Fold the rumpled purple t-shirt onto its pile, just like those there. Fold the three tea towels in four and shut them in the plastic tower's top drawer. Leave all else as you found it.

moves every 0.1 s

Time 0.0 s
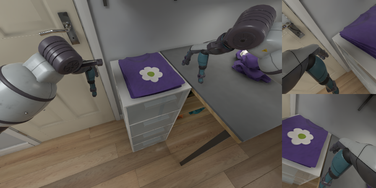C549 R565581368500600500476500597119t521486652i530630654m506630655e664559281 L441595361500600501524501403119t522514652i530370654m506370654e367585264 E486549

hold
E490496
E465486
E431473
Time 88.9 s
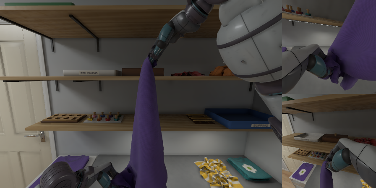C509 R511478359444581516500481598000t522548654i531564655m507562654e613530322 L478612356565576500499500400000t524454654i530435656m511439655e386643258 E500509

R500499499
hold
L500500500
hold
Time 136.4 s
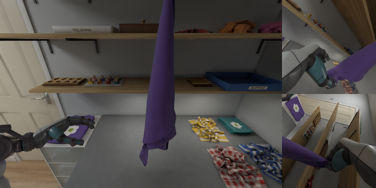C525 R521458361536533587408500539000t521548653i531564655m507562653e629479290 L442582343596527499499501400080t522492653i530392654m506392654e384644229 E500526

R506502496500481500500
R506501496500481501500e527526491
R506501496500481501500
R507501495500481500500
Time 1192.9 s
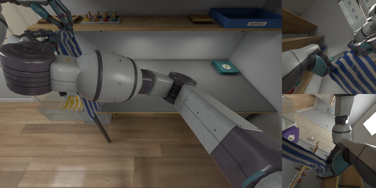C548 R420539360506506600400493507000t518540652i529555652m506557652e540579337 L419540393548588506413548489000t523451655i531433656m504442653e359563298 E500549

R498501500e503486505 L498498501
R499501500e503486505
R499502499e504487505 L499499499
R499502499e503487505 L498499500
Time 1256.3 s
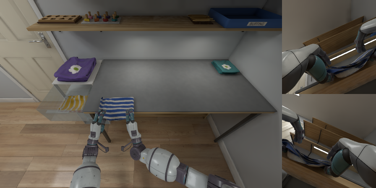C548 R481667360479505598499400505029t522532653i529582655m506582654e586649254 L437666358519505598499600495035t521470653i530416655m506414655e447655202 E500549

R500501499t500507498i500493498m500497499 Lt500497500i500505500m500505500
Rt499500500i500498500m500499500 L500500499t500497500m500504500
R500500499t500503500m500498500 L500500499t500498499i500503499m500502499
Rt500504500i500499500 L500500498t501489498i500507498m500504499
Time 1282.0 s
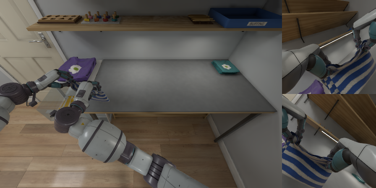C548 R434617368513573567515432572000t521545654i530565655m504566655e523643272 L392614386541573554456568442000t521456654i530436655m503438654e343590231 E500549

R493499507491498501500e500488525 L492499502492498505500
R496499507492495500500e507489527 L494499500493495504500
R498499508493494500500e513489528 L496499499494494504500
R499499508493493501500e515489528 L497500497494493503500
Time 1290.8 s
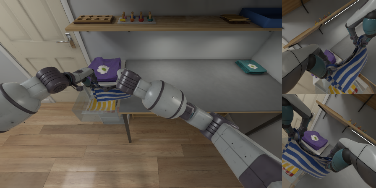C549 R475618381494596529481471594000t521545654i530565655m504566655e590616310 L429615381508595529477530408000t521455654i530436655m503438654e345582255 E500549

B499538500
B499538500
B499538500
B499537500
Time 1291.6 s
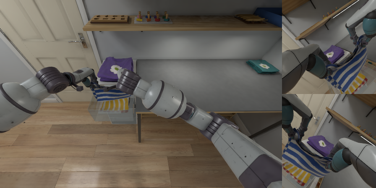C549 R476618381494596529481471594000t521545654i530565655m504566655e589616310 L429615381508595529477530408000t521456654i530436655m503438654e344582255 E500549

B500523500
B500518500
B500514500
B500510500
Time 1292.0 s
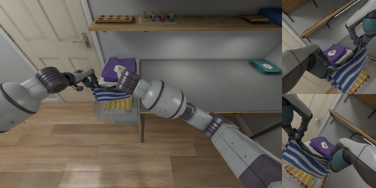C549 R476618381494596529481471594000t521545654i530565655m504566655e589616310 L430615381508595529477530408000t521455654i530436655m503438654e344582255 E500549

hold
hold
hold
hold
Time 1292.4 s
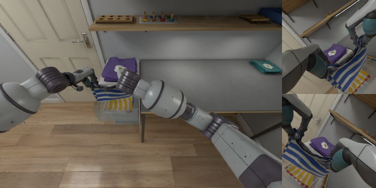C548 R475618382494596529481471594000t521545654i530565655m504566655e587616310 L429615381508595529477530408000t521455654i530436655m503438654e343582255 E500549

hold
hold
hold
hold
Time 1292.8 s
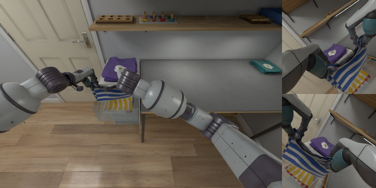C548 R476618381494596529481471594000t521545654i530565655m504566655e588616310 L429615381508595529477530408000t521455654i530436655m503438654e343582255 E500549

hold
hold
hold
hold
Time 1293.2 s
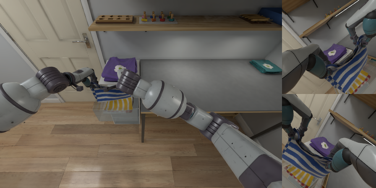C548 R476618381494596529481471594000t521545654i530565655m504566655e588616310 L429615381508595529477530408000t521455654i530436655m503438654e343582255 E500549

R500508504499500500500 L500509504499499500500
R500516509498500499500 L501517508498498501500
R501521511497500499500 L501522511497498501500
R501520512 L501521511497498501500
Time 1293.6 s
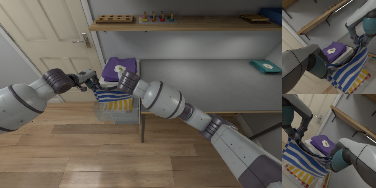C549 R476625385495597526481474595000t521545654i530565655m504566655e587617309 L429622385506596526479527406000t521455654i530436655m503438654e345586257 E500549

R501520511498499500500 L501521510497498501500
R501520510497499499500e501500500 L501520509497498501500
R500519510e500499500 L501520509498498501500
R500521509498500500500e499502498 L500522509498498501500
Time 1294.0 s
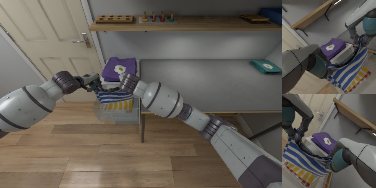C548 R476634389496597523480477595000t521545654i530564655m504566655e587618309 L430631389505597522481523404000t521455654i530436655m503438654e350592261 E500549

R500522508497500500500 L500523508497499501500
R501523507496500499500 L500523507497500501500
R501523506497500499500 L500523505497500501500
R500524504497500500500 L500525504497500501500
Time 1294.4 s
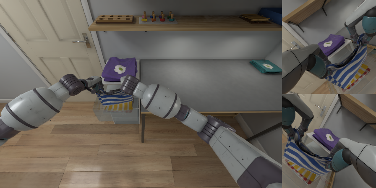C549 R476643392497598518480482596000t521545654i530564655m504565655e586619307 L430642391503598518481518403000t521455654i530436655m503438654e353596263 E500549

R500524504497500500500 L500525504497500501500
R500524505497500499500e498502499 L500524505497500501500
R500524505497500499500e498501500 L500524505497500501500
R500523505497500500500 L500524504497500501500
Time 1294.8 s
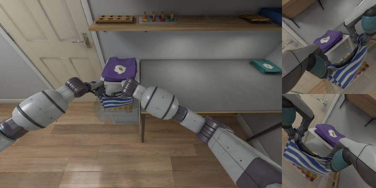C548 R476654394498599513479487597000t521545654i530564655m504565655e584621307 L430652393502599513481513403000t521455654i530436655m503438654e357600266 E500549

R500522504497500500500 L500522504497499501500
R500520504497500499500 L500520504497499501500
R500520504 L500520504497500500500e506504506
R501520504498500500500 L500520504498500500500e505503506
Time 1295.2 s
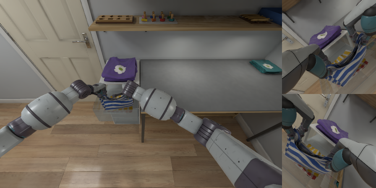C548 R476663395498600509479491597000t521545654i530564655m504565655e582622306 L430661395502600508481509402000t521455654i530436655m503438654e360603268 E500549

R500520504497500500500 L500518504498500501500e506505505
R500517504497500499500 L500517504498500501500
R500511503 L500511503
hold
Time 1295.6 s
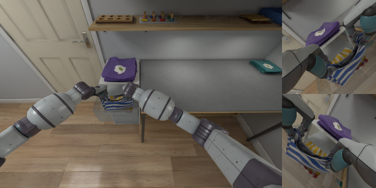C549 R476669396499600506479494598000t521545654i530564655m504565655e580623305 L430667396501600506481506402000t521455654i530436655m503438654e362605270 E500549

hold
hold
hold
hold
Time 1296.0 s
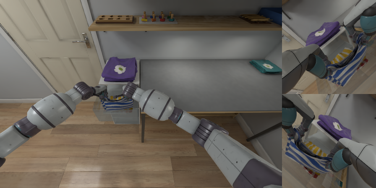C548 R476669396499600506479494598000t521545654i530564655m504565655e580623306 L430667396501600506481506402000t521455654i530436655m503438654e362605270 E500549

hold
hold
hold
hold
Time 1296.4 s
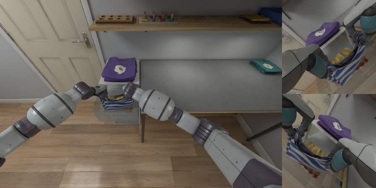C548 R476669396499600506479494598000t521545654i530564655m504565655e580623305 L430667396501600506481506402000t521455654i530436655m503438654e362605270 E500549

hold
hold
hold
hold
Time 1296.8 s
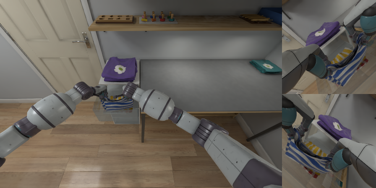C548 R476669396499600506479494598000t521545654i530564655m504565655e580623305 L430667396501600506481506402000t521455654i530436655m503438654e362605270 E500549

R500503502 L500503502499500500500
R500506505499500500500 L500506505
R500507506 L500507507499500500500
R501507507499500500500 L500507506499500501500
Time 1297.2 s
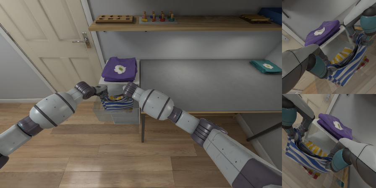C549 R476671398499600505479495598000t521545654i530564655m504565655e579623306 L430669398501600505481505402000t521455654i530436655m503438654e364606271 E500549

R501507506 L500507506499500501500
R500507506499500500500 L500507506499500500500
R500507506 L500506506499500500500
R500507507499500500500e497496505 L499507507
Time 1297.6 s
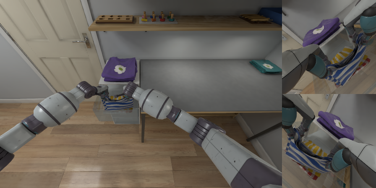C548 R476674401499600503479497598000t521545654i530564655m504565655e577623306 L430672400501600503481503402000t521455654i530436655m503438654e366607274 E500549

R500508508499500499500 L500509508499500500500
R500508510 L500509509
R500510510499500500500 L500510510499500501500
R500509510 L500510510
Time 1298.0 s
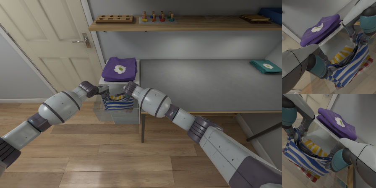C548 R476678405500600502480498598000t521545654i530564655m504565654e575622308 L430676404500600502481502402000t521455654i530436655m503438654e369609277 E500549

R501509511499500500500 L500509511499500500500
R500510511 L500509511499500500500
R500510511499500500500 L499509511
R500510510 L500511510499500501500
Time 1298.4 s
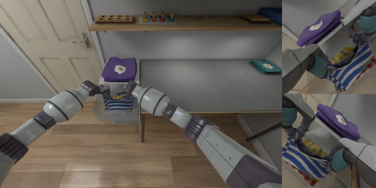C548 R476683409500600500480500598000t521545654i530564655m504565654e571621310 L430681409500600500481500402000t521455654i530436655m503438654e373610281 E500549

R500510511 L500511510
R500511511 L500511511501500500500
R500512510501500500500 L500512510
R500512510 L500512510
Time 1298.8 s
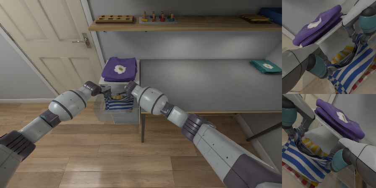C548 R475687414500600500480500598000t521545654i530564655m504565654e568620311 L430686413500600500481500402000t521455654i530436655m503438654e377612284 E500549

R500512510 L500512510
R501511511501500500500 L500512510501500500500
R500512510 L500512510
R500511509502500500500 L499511509
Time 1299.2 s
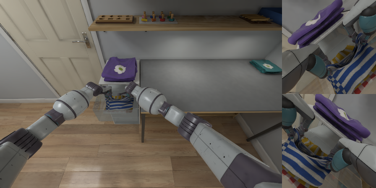C548 R475692418500600501479499598000t521545654i530564655m504565654e563620312 L430691418500600501481501402000t521455654i530436655m503438654e381613287 E500549

R500511508 L500511508502500500500
R500510506502500500500e496498502 L500510507
R500509506 L500510506502499500500
R501508506502500501500 L500509506502499500500
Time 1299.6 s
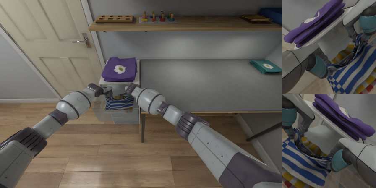C548 R475697422500600503480497598000t521545654i530564655m504565654e561619313 L430695421501600503482503402000t521455654i530436655m503438654e385615289 E500549

R501509505502500501500 L500510505502500500500
R501509505 L499509505502500500500
R500509505502500500500 L500509505502500500500e504500503
R500508505 L500509505502500500500
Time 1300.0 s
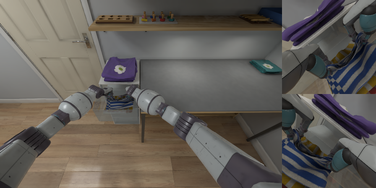C548 R476701424499600506480494598000t521545654i530564655m504565654e558620313 L429699423501600506481506402000t521455654i530436655m503438654e387616290 E500549

R500506503 L500505504
R500501502501500500500
hold
R500500499
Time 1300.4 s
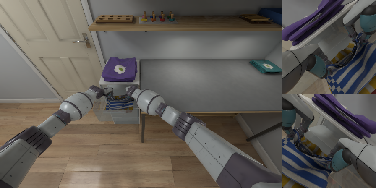C548 R475701425499600507480493598000t521545654i530564655m504565654e557620313 L429700424501600507481507402000t521455654i530436655m503438654e388616291 E500549

hold
hold
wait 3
R500501503501501500500 L500501502501499500500
R500502505502502501500 L500503505502498499500
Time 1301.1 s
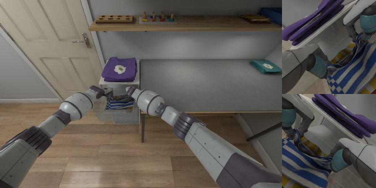C548 R475701425499600507480492598000t521545654i530564655m504565654e557620312 L429700424501600507482507402000t521455654i530436655m503438654e388616291 E500549

R500502506502503501500 L500504506503498499500
R501502507502504500500 L499503507503498500500
R500502507502504500500 L499503507502498500500
R499502506502503500500 L500502506502498500500
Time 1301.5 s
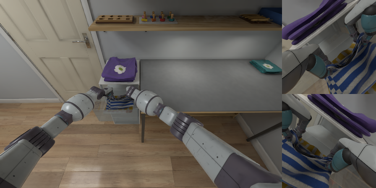C548 R475702428498599510485490598000t521545654i530564655m504565654e554620312 L429702427502599510485511402000t521455654i530436655m503438654e391617291 E500549

R500502503502502500500
L500501501501499500500
hold
hold
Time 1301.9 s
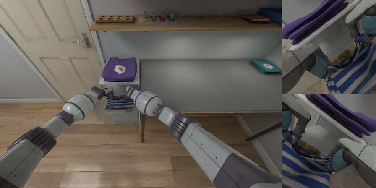C548 R475703429498599512487488598000t521545654i530564655m504565654e553620312 L429702428502599512486512402000t521455654i530436655m503438654e392618291 E500549

hold
hold
R500500501501500500500t505541482i499473488m503488494 L500501501501500500500t505460482i498527487m503511494
R500500502502500500500t503523490i500488494m502499497 L500501502502500500500t503477491i499509496m503500497
R500501503502501500500t501499497i500510499m501513499 L500501502502500500500t501501498i500490499m502486500
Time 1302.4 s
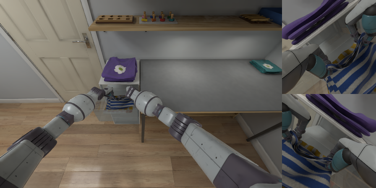C548 R475703429498599514487486598001t522545654i530565655m506568654e553620312 L429702429502599514486514402000t521454654i530434656m505435654e392619291 E500549

R500501503502501500500t500486499i500519500m500518500 L500500503502500500500t501514499i500481499m501484499
R500500503502500501500t499483500i499522500m500517501 L500500503502499499500t500518500i500478500m501481500
R500501502503500501500t499486501i500514500m500509501 L500501502502499499500t500514501i500486500m501488501
R500501503t500496500i500505499 L500501502503500500500t500504501i500496500
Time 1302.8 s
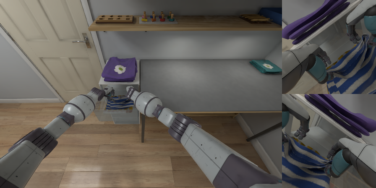C548 R475703430498599517488483598036t521530653i530586655m506586655e552621311 L429702430502599517487517402036t521470653i530413655m506415654e393619291 E500549

R500501502502501500500i501500500 L500501503503500500500
R500500503503501500500i500499500m500499500 L500501503502500500500t500499500i500501500
R500501502503500500500 L500501503502500500500i500501500
R500501503502500500500 L500501503503500500500
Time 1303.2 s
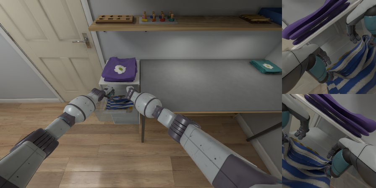C548 R475703432498598520488479597035t521530653i530585654m506585655e552621311 L429703431502598520487520403034t521469653i530414655m506414655e394620290 E500549

R500501503502500500500 L500501502
R499501502503500500500 L500501502502500499500
R499500502 L500500503503500499500
R500500501501501501500
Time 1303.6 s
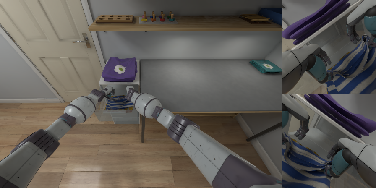C548 R475704433497597523489477597034t521530653i530585654m506585655e551622310 L429703432503597523487524404034t521469653i530415655m506414655e394621290 E500549

R500500501
hold
hold
hold
Rt501511500i500514500m500513500
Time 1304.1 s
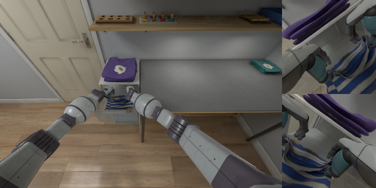C548 R475704433497597523490476597034t521531653i530586654m506585655e550622310 L429703432503597524487524404034t521469653i530415655m506414655e395621290 E500549

Rt503524497i500520502m500516502
Rt506535487i500518501m500520503
Rt506535485i500511501m500520502
Rt506529484i500509500m500519500
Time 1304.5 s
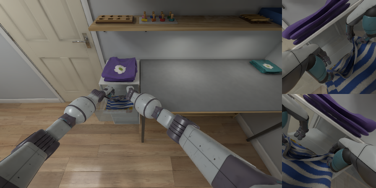C548 R475704433497597523490477597019t528570641i530608656m506612658e550622310 L429703432503597524487524404034t521469653i530415655m506414655e395621290 E500549

Rt504520488i500507500m500517498
Rt503512493i500507500m500516497
Ri500506500m500510498
Ri500505500
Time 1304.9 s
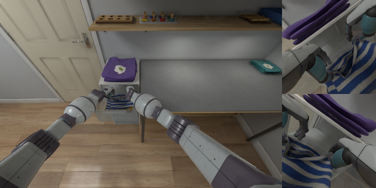C548 R475704433497597523490477597017t531586632i530617656m506629655e550622310 L429703432503597524487524404034t521469653i530415655m506414655e395621290 E500549

Ri500506500
Ri500506499
Rt496500499i500508498
Rt493500500i500507498
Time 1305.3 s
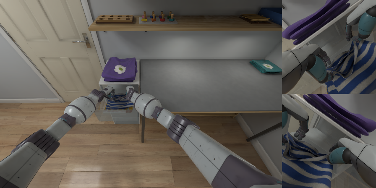C548 R475704433497597523490477597022t530586631i530626655m506630655e550622310 L429703432503597524487524404034t521469653i530415655m506414655e395621290 E500549

Rt493499501 Lt501486500i500487500m500487500
Rt495498501i500502499 Lt504472494i499480501m500484502
Rt497497503 Lt506464487i499481501m500480503
Rt497496503 Lt507466484i500488501m500480502
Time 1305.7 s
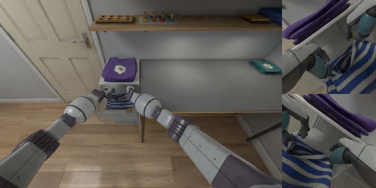C548 R475704433497597523490477597026t523583634i530629653m506630655e550622310 L429703432503597524487524404023t526437645i529394656m506394657e395621290 E500549

Rt498495504 Lt506472484i500492500m500481500
Rt498494504i500499501 Lt504482489i500493500m500483498
Rt499495504 Li500493500m500485497
Rt498496503i500500501 Li500495500
